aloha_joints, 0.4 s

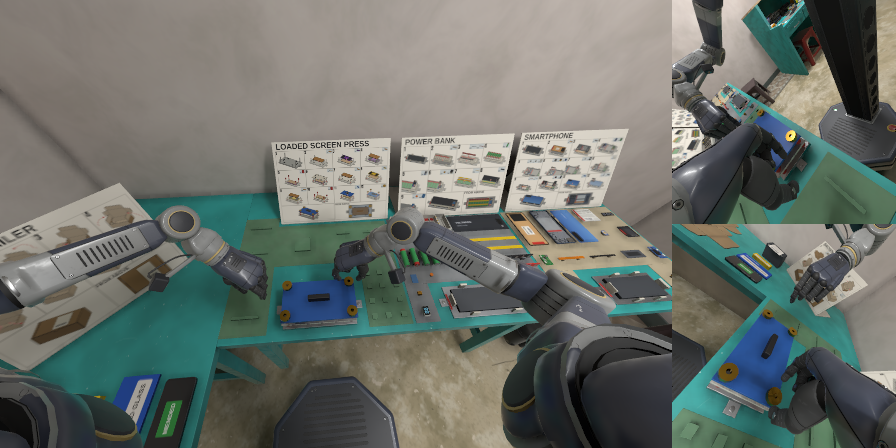R joints 51 59 -93 101 82 -63 -39, 404 -67 94, 0 0 -100, 9 100 0, 24, tips 15 20 125, 15 74 126, 7 43 74, -10 40 66, -22 38 59. L joints 60 87 -108 99 123 -66 -87, 366 183 125, 0 0 -100, 39 92 0, 22, tips 15 -21 124, 15 -73 125, 7 -43 74, -10 -40 66, -21 -39 60. Torso joints 610. Base. Camera 111 -6 666, 65 -6 -76, -8 -100 0
[1.053, 1.515, -1.877, 1.721, 2.143, -1.160, -1.523, 0.23, 0.015, -0.021, 0.124, 0.015, -0.073, 0.125, 0.007, -0.043, 0.074, -0.010, -0.040, 0.066, -0.021, -0.039, 0.060, 0.883, 1.031, -1.619, 1.762, 1.423, -1.107, -0.686, 0.25, 0.015, 0.020, 0.125, 0.015, 0.074, 0.126, 0.007, 0.043, 0.074, -0.010, 0.040, 0.066, -0.022, 0.038, 0.059, 0.610, 0.000, 0.000, 0.000]

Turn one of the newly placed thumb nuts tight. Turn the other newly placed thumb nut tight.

[1.173, 1.534, -1.888, 1.770, 2.129, -1.022, -1.339, 0.23, 0.015, -0.021, 0.124, 0.015, -0.073, 0.125, 0.007, -0.043, 0.074, -0.010, -0.040, 0.066, -0.021, -0.039, 0.060, 0.882, 1.033, -1.617, 1.763, 1.424, -1.108, -0.685, 0.25, 0.015, 0.019, 0.125, 0.015, 0.074, 0.126, 0.007, 0.043, 0.074, -0.010, 0.040, 0.066, -0.021, 0.038, 0.059, 0.610, 0.000, 0.000, 0.000]
